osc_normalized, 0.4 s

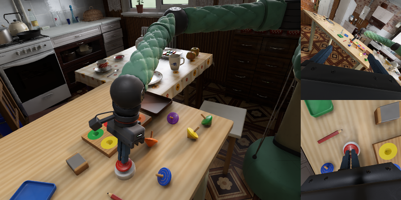R 999 -394 864, 27 0 -96, 1 -100 0, 6. L 701 199 1041, 57 -81 -10, -76 -57 30, 110. Camera 1174 -62 1292, -57 -62 -54, -70 71 -8

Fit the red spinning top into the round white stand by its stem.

[-0.001, 0.006, -0.001, 0.000, 0.000, 0.000, 0.57, 0.000, 0.000, 0.000, 0.000, 0.000, 0.000, -1.00]
